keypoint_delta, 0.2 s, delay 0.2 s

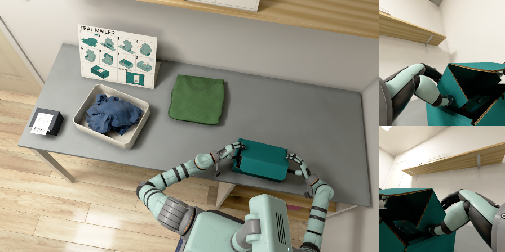R 542 1381 471, -79 45 42, -4 -72 69, 49, tips 12 8 104, 17 69 105, 3 70 105. L 321 1380 521, 89 45 4, -33 72 -61, 38, tips 13 -16 104, 18 -67 105, 3 -67 105. Base. Camera 1496, 5 90 43, 100 -5 0

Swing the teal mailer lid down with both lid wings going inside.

R506495499499498503499504497t501502500i500501500m500500500 L500501500498504497501498503t501503500i500500500m500501500 B500500500
